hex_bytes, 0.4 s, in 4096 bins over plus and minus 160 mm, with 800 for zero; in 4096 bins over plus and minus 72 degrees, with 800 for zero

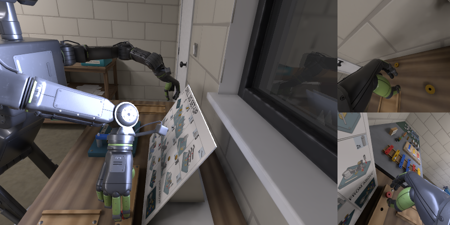R -87 411 318, -1 100 0, 5 0 -100, 31, tips 15 25 124, 24 70 125, 7 70 125, -10 40 66, -21 39 59. L 35 354 937, 0 100 0, -84 0 -54, 26, tips 15 -26 124, 24 -68 126, 7 -68 126, -10 -40 66, -21 -39 59. Base. Camera 478, 2 43 90, 100 -6 0

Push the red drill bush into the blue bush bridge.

7FE80090380980F7FFAF47FE7CF8048008008008008008008008008008077FA80D800800800800800800B94800800800800800800800800800800800800800800800800800800
